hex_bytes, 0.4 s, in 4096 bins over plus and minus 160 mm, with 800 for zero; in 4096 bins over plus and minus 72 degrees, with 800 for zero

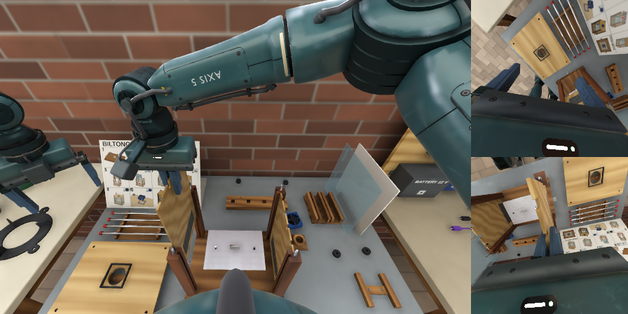R -132 312 267, 0 100 0, -100 0 2, 4. L -388 340 276, 0 100 0, 77 0 63, 110. Base. Head 0 40. Camera 712, 0 64 77, 100 0 0

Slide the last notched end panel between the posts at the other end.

805802C44800800800FFF800800800800800800000800800800800800
